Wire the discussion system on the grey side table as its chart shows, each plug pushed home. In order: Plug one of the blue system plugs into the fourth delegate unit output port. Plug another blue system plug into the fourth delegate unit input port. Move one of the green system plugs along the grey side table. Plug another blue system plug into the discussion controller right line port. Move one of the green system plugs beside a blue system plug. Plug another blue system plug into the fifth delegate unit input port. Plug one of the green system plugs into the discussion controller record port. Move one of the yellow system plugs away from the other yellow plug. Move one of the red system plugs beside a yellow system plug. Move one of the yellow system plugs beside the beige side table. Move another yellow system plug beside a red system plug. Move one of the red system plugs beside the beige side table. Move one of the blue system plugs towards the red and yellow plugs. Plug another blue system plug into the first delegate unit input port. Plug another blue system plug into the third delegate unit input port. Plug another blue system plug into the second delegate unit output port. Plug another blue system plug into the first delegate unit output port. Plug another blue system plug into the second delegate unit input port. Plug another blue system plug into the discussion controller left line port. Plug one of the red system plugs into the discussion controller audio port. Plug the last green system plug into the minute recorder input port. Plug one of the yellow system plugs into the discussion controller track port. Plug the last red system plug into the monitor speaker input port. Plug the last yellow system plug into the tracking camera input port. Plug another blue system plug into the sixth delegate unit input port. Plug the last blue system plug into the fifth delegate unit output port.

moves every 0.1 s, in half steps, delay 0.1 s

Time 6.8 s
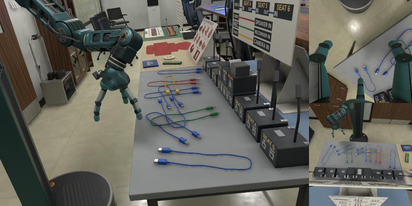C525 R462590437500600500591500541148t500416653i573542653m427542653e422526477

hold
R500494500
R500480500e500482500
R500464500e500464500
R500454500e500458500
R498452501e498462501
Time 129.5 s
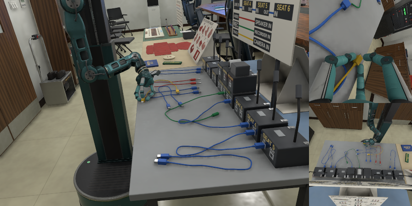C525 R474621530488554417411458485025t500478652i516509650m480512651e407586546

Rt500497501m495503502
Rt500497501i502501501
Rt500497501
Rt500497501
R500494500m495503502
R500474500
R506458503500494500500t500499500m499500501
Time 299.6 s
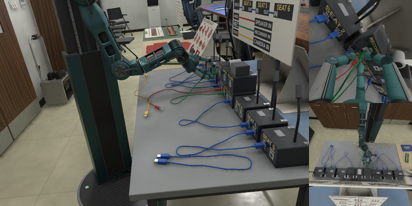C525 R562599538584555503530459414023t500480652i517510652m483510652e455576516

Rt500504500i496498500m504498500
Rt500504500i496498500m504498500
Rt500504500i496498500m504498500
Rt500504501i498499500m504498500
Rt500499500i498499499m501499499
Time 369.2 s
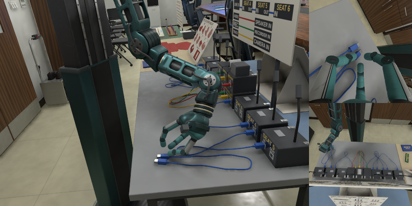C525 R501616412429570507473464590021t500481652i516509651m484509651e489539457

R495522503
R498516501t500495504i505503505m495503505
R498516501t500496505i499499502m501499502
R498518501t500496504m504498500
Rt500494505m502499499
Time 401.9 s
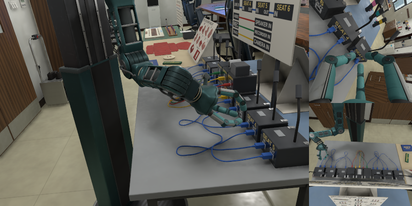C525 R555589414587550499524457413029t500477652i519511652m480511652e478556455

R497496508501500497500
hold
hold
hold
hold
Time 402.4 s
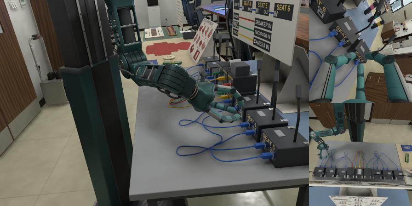C525 R555588415588548499523457413029t500477653i520511652m480511652e476556458

hold
hold
hold
hold
hold
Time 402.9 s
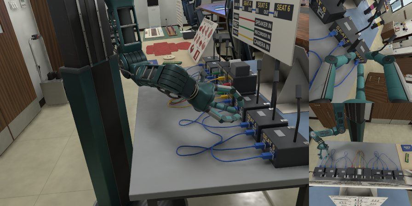C525 R555588415588548499523457413029t500477653i520511652m480511652e477556458

done
